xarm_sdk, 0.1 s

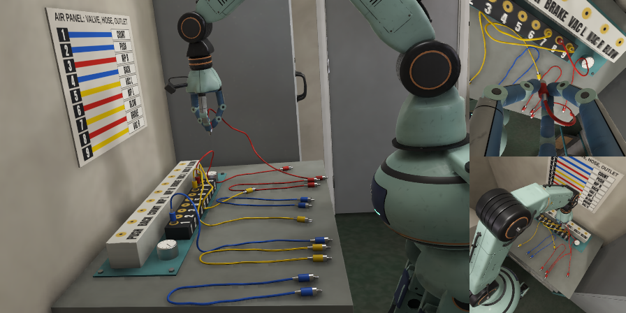R 517 -86 1065, 1 -10 -100, 3 -99 10, 7, tips 0 -20 146, 7 3 145, -7 4 145. Base. Camera 253 1000 1271, 18 -95 -26, -98 -16 -11
arm.set_servo_cartesian([516.7, -85.5, 1065.0, 174.3, -0.1, 1.8])
arm.set_gripper_position(43)
arm.move_thumb(0.0, -19.6, 145.5)
arm.move_index(6.7, 2.9, 144.9)
arm.move_middle(-7.0, 3.6, 144.7)
base.move(0.0, 0.0, 0.0)

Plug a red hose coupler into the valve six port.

arm.set_servo_cartesian([562.3, -56.0, 1056.1, 170.9, -0.8, -11.7])
arm.set_gripper_position(0)
arm.move_thumb(0.0, -5.5, 138.5)
arm.move_index(-3.3, -6.1, 137.9)
arm.move_middle(3.3, -5.3, 137.5)
